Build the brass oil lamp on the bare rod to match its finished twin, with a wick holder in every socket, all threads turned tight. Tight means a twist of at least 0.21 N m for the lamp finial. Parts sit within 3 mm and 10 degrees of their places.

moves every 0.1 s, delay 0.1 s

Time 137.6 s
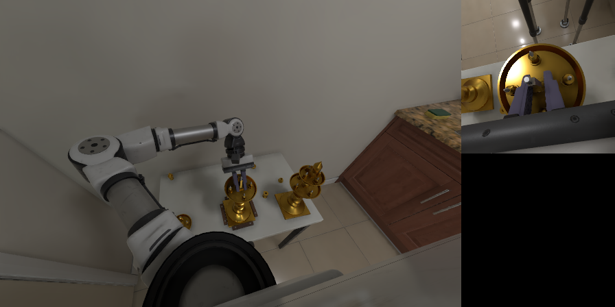C548 R514638318515580441403500475018e432571303 E486548

R500518500e502507503
R500509500e502501502
R501505500500500500510
R500503500500500500508
hold
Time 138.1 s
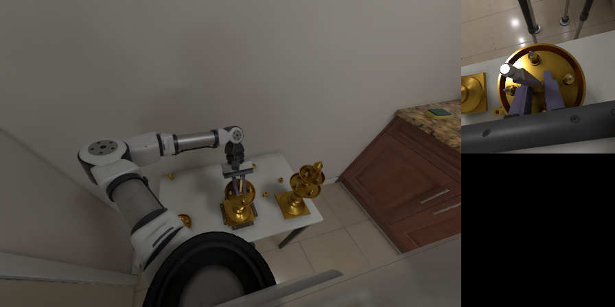C548 R514641318514579441403499476018e433572304 E486548

hold
hold
hold
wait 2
R498493507501498500500
R496483517500495499523
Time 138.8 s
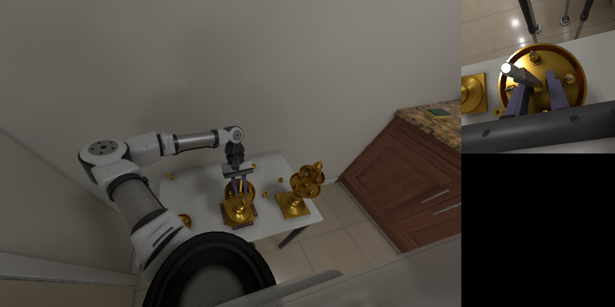C548 R514639320516580442403500474026e432572304 E486548

R495477528499486499500
R495480536498477499500
R497489543498472499500
R500500546497470499500e497503497
R507510546498470498500
